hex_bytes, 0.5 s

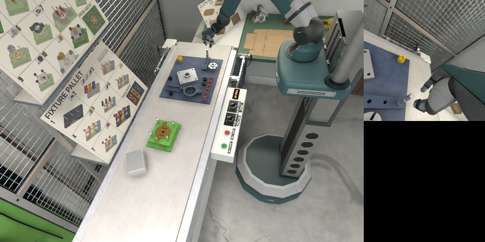R 53 945 1309, 0 100 0, -67 0 74, 11, tips 15 28 125, 15 65 125, 6 43 74. Base. Camera 1077, -10 79 60, 99 12 0

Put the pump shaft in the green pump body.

85C8029697FE7FF7E4E0D800800800800800800800800800800800800
